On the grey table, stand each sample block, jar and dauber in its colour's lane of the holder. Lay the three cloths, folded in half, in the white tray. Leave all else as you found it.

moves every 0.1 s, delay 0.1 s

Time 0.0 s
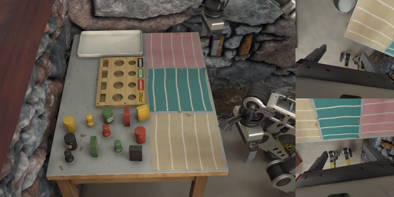C548 R555698499500600500482500598110e599656555 L569717396500600500482500598110e633671365

hold
R502500498
R508498489499499501500e503494497
R520496475499497502500e507485493
R534497464499496502500e512476489
R546501461498496502500e516471487
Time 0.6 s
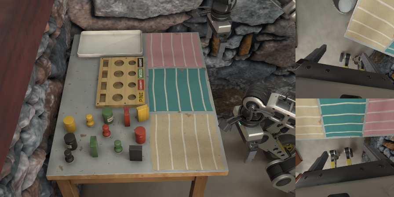C548 R563697489498600499478501598110e602650552 L569717396500600500482500598110e633671365

R554506465e521469486
R556511473500500499500e523469485
R551515483501503497500e523473486
R541515492501504497500e521479489
R528511498501504498500e515487493
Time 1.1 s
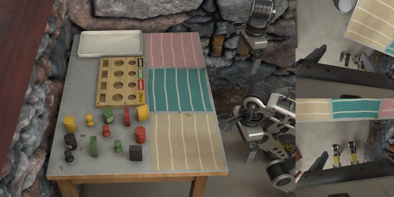C548 R591703477499600499480500598110e614634544 L569717396500600500482500598110e633671365

R514505500e507494497
R504501500500501499500
R500500500
hold
hold
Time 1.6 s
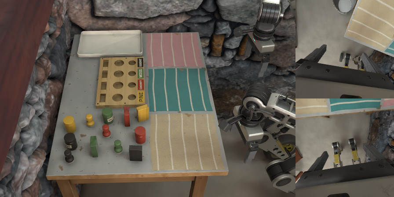C548 R594705477500600500482500598110e616633544 L569717396500600500482500598110e633671365

R500500500 B504500502
B514500507
B529500515
B543501522
L499501499 B552501526
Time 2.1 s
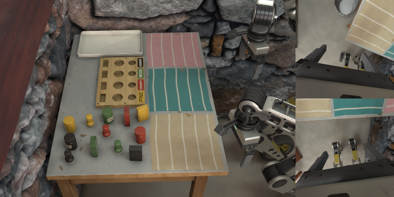C548 R583704471500600500478500598110e602633539 L561716389500600500478500598110e627671361

B557502528
B556502528
R500500499 B551501526
B542500522
B529500515
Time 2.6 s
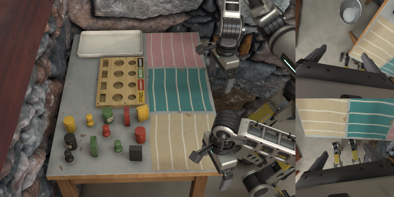C548 R556705454500600500469500595110e568633524 L542717371500600500468500595110e611671350

R501500501 B513501507
L501499501
hold
hold
hold
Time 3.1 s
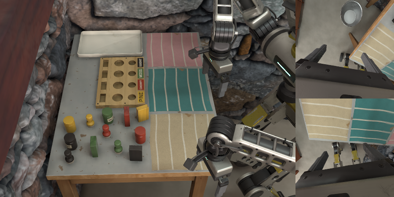C548 R553705452500600500467500595110e564633522 L541717368500600500467500594110e609671348

hold
hold
B501500497
B502500489
B505500478
L499500501 B508500468
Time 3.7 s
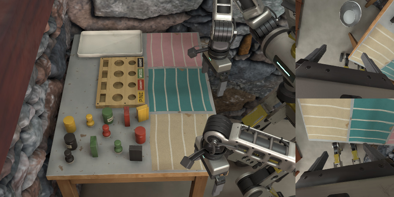C548 R552705455500600500471500596110e565633524 L537716371500600500470500596110e604671349

B510500459
R500500501 B511499450
R500500501 B513499442
B514499436
B516499431
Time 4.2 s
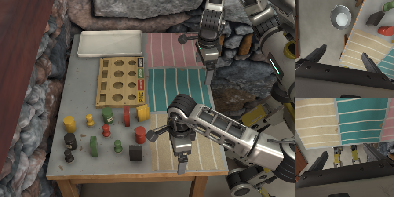C548 R545705471500600500490500600110e572633536 L513717393500600500490500600110e575671357

L500500501 B517499427
B517499423
B518499421
B518499422
B517499423
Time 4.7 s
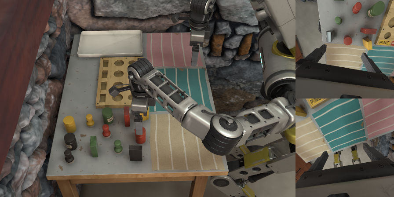C548 R541705497500600500520500598110e586633551 L488717431500600500519500598110e536671379

B517498425
B516498429
B515499435
B513500441
B512500449
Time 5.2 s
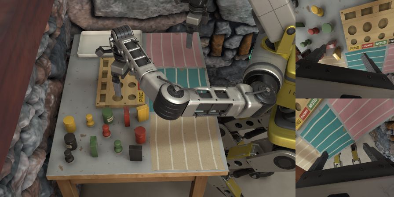C548 R544705520500600500545500589110e601633561 L475717471500600500544500590110e509671407

B510500457
L500500499 B508499466
B505499475
B503500485
R500500499 L500500499
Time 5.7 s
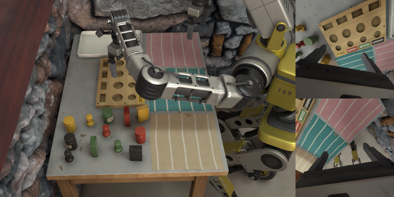C548 R548705530500600500555500584110e609633564 L473717489500600500555500584110e499671422

L499500499 B502500500
B505500501
L500500500 B508500500
B509500500
B508500500
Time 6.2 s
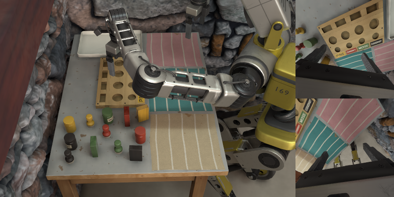C548 R545705531500600500555500584110e607633565 L471717490500600500555500584110e497671423

B505500500
hold
hold
hold
hold
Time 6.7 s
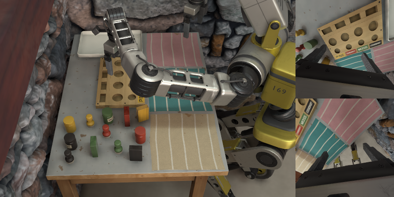C548 R544705532500600500555500584110e606633566 L470717491500600500555500584110e496671424

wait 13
L501501497500499501500
L501502492500497501493
L502504484501493502500
L503506478501491504493
L503508472501489505500
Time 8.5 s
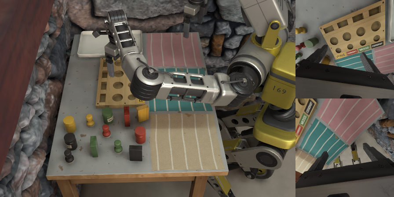C548 R544705532500600500555500584110e606633566 L471718486497600501548501587095e496673416

L504509469502487505493
L505509467502486505500
L505509467501486505492
L504509468501487505500
L504509467501487506493
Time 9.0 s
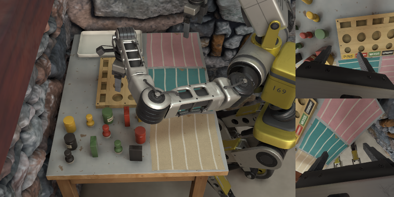C548 R544705532500600500555500584110e606633566 L473723468487599502525502597081e502678397

L505509467501487506500
L505509468501487505494
L504508471501488504500
L503507475501490504500
L502505482501493503500
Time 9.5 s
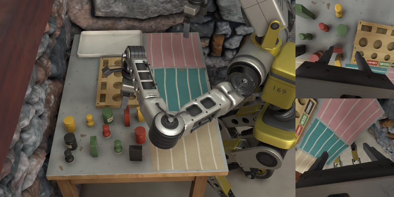C548 R544705532500600500555500584110e606633566 L475728451476597500501501600068e512685383

L501503489500495502500
L501501495
hold
hold
hold
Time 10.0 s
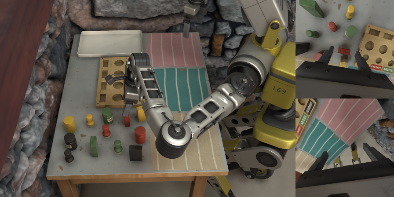C548 R544705532500600500555500584110e606633566 L476729447474597499495500600068e514686380

L499503500500500500497
L500508500
L500516499
L501522499500499500500
L501524499
L501523499
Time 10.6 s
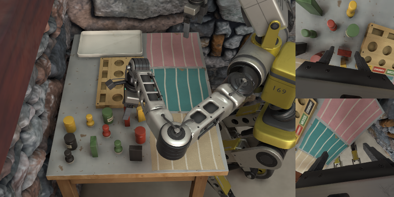C548 R544705532500600500555500584110e606633566 L476737447474597498494500600065e514688380

L500517500500499500497
L500511500500499500497
hold
hold
hold
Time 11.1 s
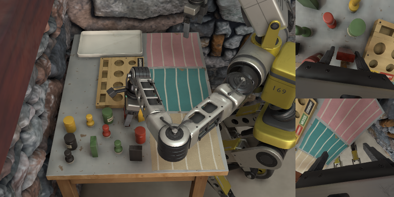C548 R544705532500600500555500584110e606633566 L476743447474597498493500600062e514689380

L500500500500500500468
hold
hold
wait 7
L500496500
L500491500
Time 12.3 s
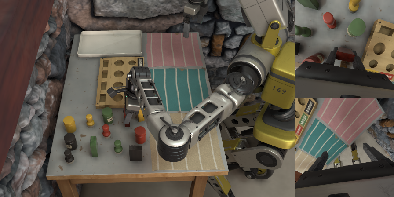C548 R544705532500600500555500584110e606633566 L476743447474597498493500600044e514689380

L500482500
L499476502
L494476510e492487510
L488480520500501500500e485484518
L484488527
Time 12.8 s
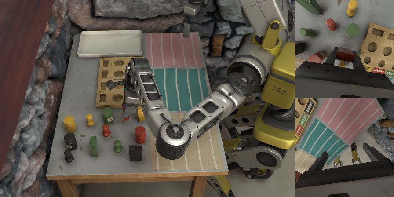C548 R544705532500600500555500584110e606633566 L474732450474597498493500600044e511684384

L482497531500501500500
L481500533
L481500533501501500500
L482500533
L481500533500502501500
